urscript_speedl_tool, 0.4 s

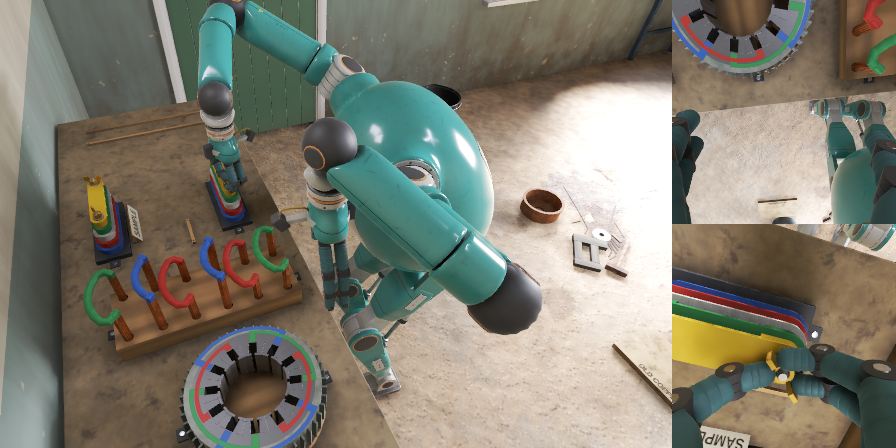R -239 728 873, 0 100 1, 67 0 -74, 5, tips 0 -15 130, 12 3 129, -12 11 132. L 2 574 491, 0 100 0, -25 0 97, 126, tips 0 75 145, 12 -74 147, -12 -74 147. Base. Camera 846, 2 70 71, 100 -3 0

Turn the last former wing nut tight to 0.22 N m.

speedl(in_tool([0.000, 0.000, 0.000, 0.01, 0.00, 0.15]), a=5) # right
rq_move(255) # right
set_thumb([0.000, 0.000, 0.000]) # right
set_index([0.000, 0.001, 0.003]) # right
set_middle([0.000, 0.000, -0.002]) # right
speedl(in_tool([0.000, 0.000, 0.000, 0.00, 0.00, 0.00]), a=5) # left
rq_move(0) # left
set_thumb([0.000, 0.000, 0.000]) # left
set_index([0.000, 0.000, 0.000]) # left
set_middle([0.000, 0.000, 0.000]) # left
set_base([0.000, 0.000, 0.000])
